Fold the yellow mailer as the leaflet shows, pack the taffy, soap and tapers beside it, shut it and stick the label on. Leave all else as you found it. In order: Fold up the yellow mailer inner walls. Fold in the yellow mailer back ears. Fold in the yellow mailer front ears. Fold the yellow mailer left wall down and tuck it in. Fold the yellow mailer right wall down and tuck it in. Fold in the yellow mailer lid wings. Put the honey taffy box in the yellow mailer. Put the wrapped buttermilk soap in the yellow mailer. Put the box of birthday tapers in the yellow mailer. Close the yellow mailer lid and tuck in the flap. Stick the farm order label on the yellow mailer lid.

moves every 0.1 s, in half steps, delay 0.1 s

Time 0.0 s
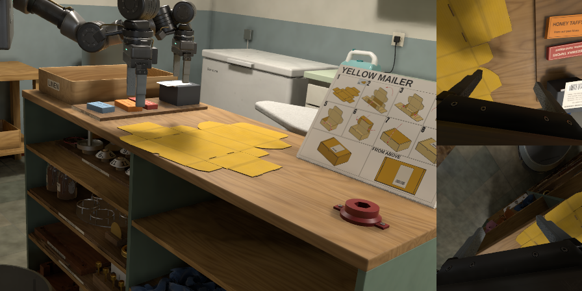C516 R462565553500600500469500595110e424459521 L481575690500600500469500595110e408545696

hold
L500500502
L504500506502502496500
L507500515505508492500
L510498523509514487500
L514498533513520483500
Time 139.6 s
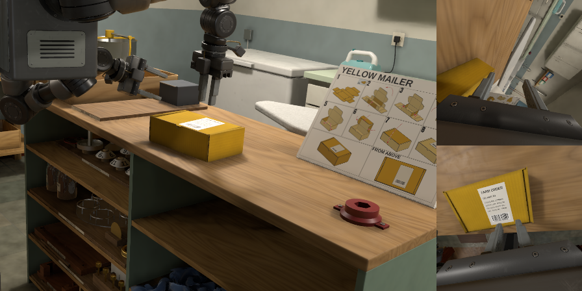C516 R506573601494600507573509432035e527483544 L470575651584535542520409537060e367593638

R586460444
R557472462
R523488484
R504498498498500500500
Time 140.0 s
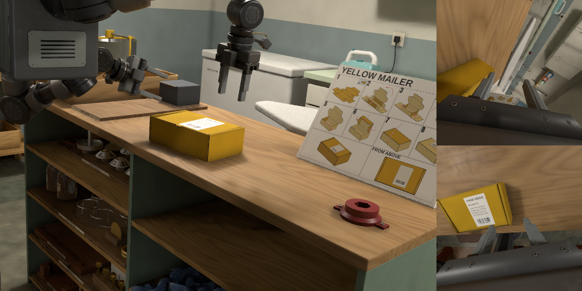C516 R520566592493600507573510432059e532477530 L470575651584535542520409537060e367593638

hold
R500500502
hold
hold
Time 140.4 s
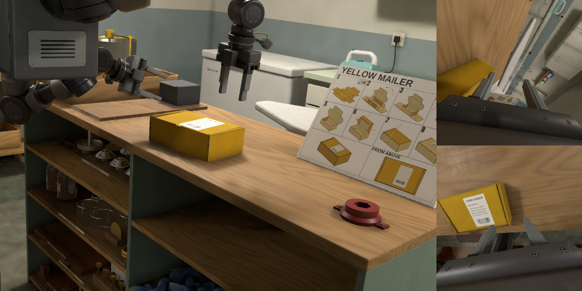C516 R520566592493600506573509432059e532476530 L470576651584535542520409537060e367593638

hold
hold
hold
hold
hold
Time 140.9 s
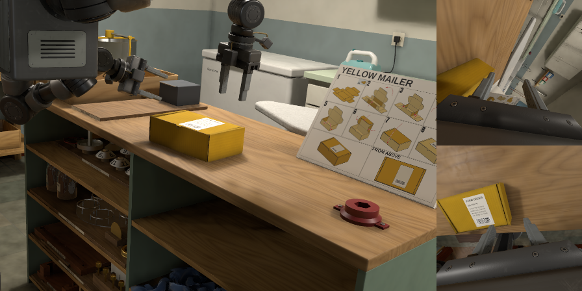C516 R520566592494600506573509432059e532476530 L470576651584535542520409537060e367593638

hold
hold
hold
hold
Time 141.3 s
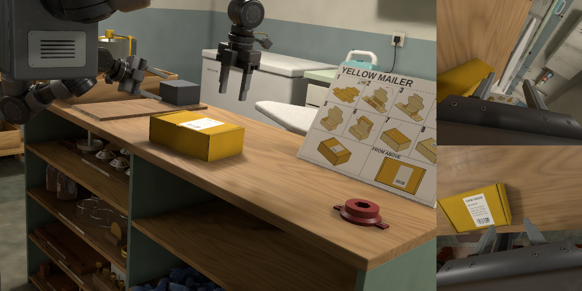C516 R520566592494600506573509432059e532476530 L470576651584535542520409537060e367593638

hold
hold
hold
hold
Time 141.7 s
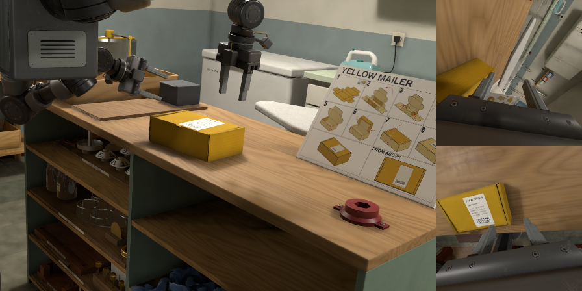C516 R520566592494600506573509432059e532476530 L470576651584535542520409537060e367593638

done
